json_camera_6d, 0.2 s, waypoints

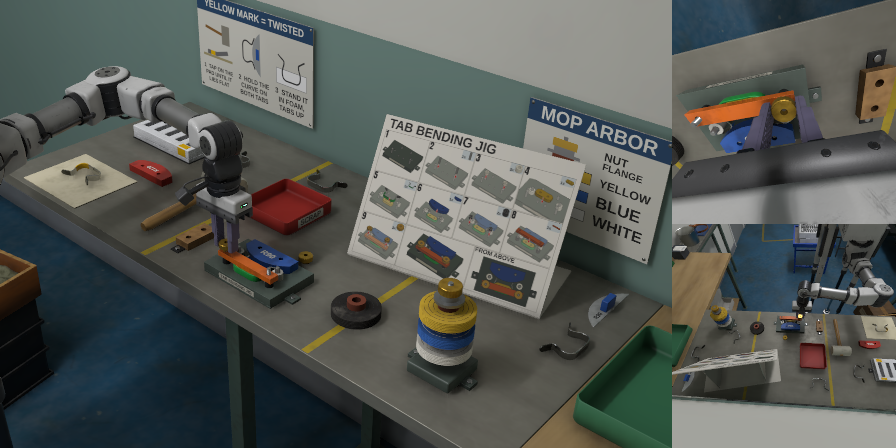R -218 37 1770, -2 86 51, -76 -35 55, 29. Base. Camera 1816, 2 -86 -52
{"arm": {"position": [-0.218, 0.037, 1.770], "rotation": [-0.653, 0.378, -0.656, -0.757, -0.346, 0.554], "gripper": 0.029}, "base": [0.000, 0.000, 0.000]}

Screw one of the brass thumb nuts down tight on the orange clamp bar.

{"arm": {"position": [-0.219, 0.038, 1.769], "rotation": [-0.938, 0.161, -0.306, -0.345, -0.487, 0.803], "gripper": 0.024}, "base": [0.000, 0.000, 0.000]}
